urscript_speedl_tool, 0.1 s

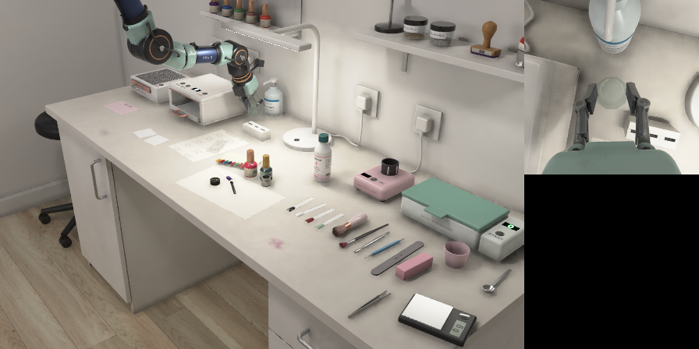R -34 706 1840, 26 90 35, 81 0 -59, 48. Base. Camera 1511, 0 46 89, 100 1 0

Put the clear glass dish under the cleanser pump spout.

speedl(in_tool([0.054, 0.001, 0.050, 0.00, 0.00, 0.00]), a=5)
rq_move(138)
set_base([0.000, 0.000, 0.00])
